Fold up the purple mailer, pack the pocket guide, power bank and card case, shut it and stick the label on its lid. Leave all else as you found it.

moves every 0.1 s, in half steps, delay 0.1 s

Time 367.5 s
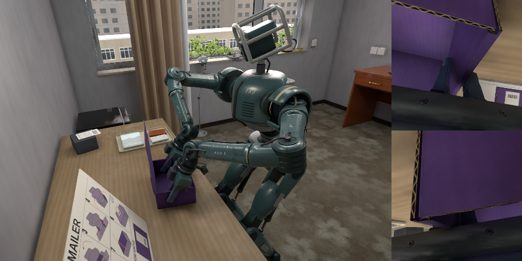C526 R452655476440579489520503402012e467570541 L466654425452587491522501402019e557591395

L492522475483492520500
L496528470482488505500
L497540472487488497500
L498552474491490496494
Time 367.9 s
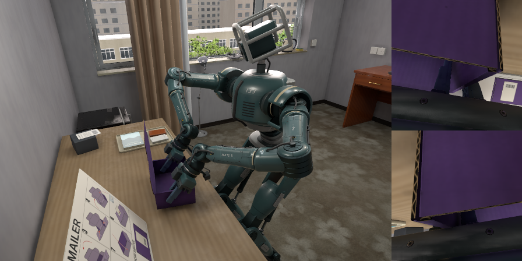C526 R451655476439579490520503402012e467570541 L466654424440578482524497403017e561594394

L500562473
L500570473
L502566472
hold
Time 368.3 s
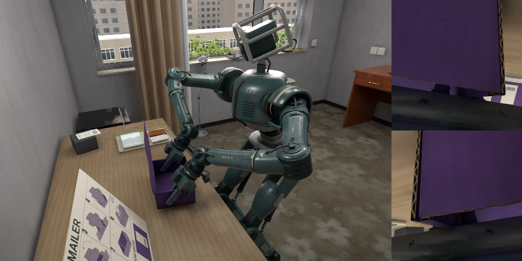C526 R451655476439579490520503402012e467571540 L465656424438577482524497403016e561596394

L504556476
hold
hold
L504560476
L504564476
hold
L503564474
hold
hold
L503568474
L503570474
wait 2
L501556479495494494500
L501540484495496494500
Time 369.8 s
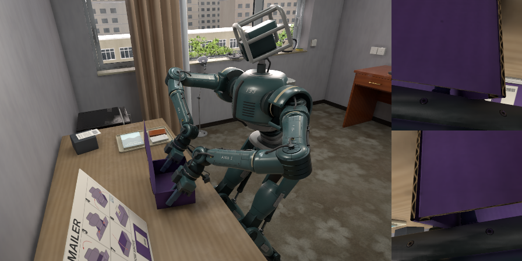C526 R451655476439579490520503402012e467571540 L465656424439577482524497403015e560596394

L499526489496498496500e494496501
L498512492498502496500e496494502
L496504493
L497498490499502498490
